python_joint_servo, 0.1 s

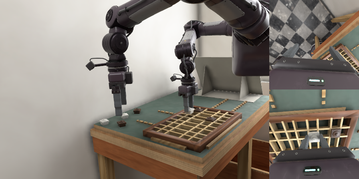R joints 92 28 -111 121 -72 -8 20, 337 -78 94, 0 -1 -100, -32 -95 1, 37. L joints 136 56 -142 99 -75 21 143, 477 374 236, 0 0 -100, 31 -95 0, 110. Torso joints 766. Base. Camera 128 1055 462, 39 -89 -22, -92 -38 -8
right.servo_j([1.614, 0.482, -1.943, 2.111, -1.253, -0.144, 0.356])
right.gripper.move(0.037)
left.servo_j([2.366, 0.983, -2.481, 1.729, -1.300, 0.369, 2.491])
left.gripper.move(0.110)
torso.move(0.766)
base.move(0.000, 0.000, 0.000)

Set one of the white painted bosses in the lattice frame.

right.servo_j([1.588, 0.468, -1.950, 2.095, -1.235, -0.167, 0.368])
right.gripper.move(0.027)
left.servo_j([2.366, 0.984, -2.480, 1.731, -1.301, 0.369, 2.493])
